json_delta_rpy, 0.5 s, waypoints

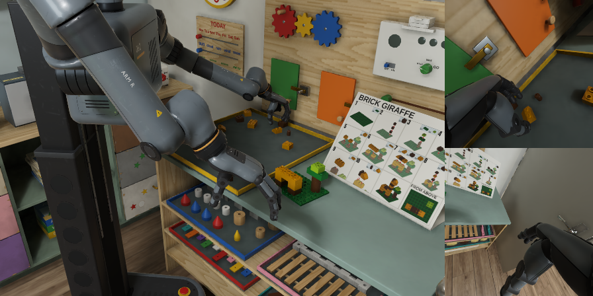R 395 -315 986, 0 0 -100, 100 0 0, 96, tips 17 -13 122, 29 106 123, 6 107 125, -18 107 121. L 475 605 765, 1 0 -100, -82 -57 -1, 50, tips 16 -14 124, 27 -80 125, 6 -80 124, -13 -40 67. Base. Camera 438 -987 1464, -11 88 -47, 99 12 -1

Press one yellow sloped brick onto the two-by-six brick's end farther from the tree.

{"right": {"position": {"x": 0.0, "y": -0.4, "z": -0.2}, "thumb": {"thumb_x": 0.0, "thumb_y": 0.1, "thumb_z": 0.0}}, "left": {"position": {"x": -0.8, "y": 5.0, "z": -12.9}, "rotation": {"roll": 0.0, "pitch": 0.1, "yaw": -0.2}, "thumb": {"thumb_x": -0.1, "thumb_y": -0.1, "thumb_z": 0.0}, "index": {"index_x": 0.0, "index_y": -0.2, "index_z": 0.0}, "middle": {"middle_x": 0.0, "middle_y": -0.1, "middle_z": 0.0}, "ring": {"ring_x": -0.2, "ring_y": 0.0, "ring_z": 0.1}}, "base": {"forward": 0.1, "left": 0.0, "turn_left": 0.0}}
